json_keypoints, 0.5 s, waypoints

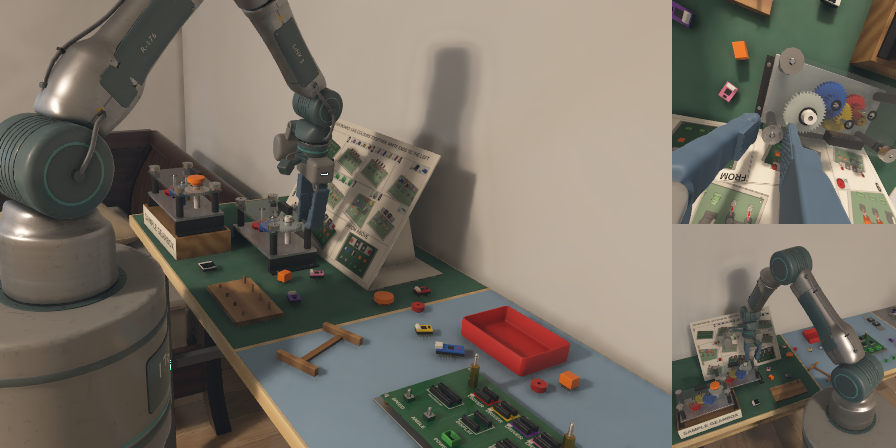R 399 431 902, -6 13 -99, -39 91 14, 30. Base. Camera 326 -850 1363, 10 93 -35, 99 -9 5
{"arm": {"points": [406.1, 415.0, 1020.9, 409.4, 407.9, 898.5, 389.6, 453.7, 905.7]}, "base": [0.0, 0.0, 0.000]}

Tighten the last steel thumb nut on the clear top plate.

{"arm": {"points": [408.2, 418.3, 1021.1, 415.6, 417.5, 898.7, 365.8, 418.8, 906.1]}, "base": [0.0, 0.1, 0.000]}
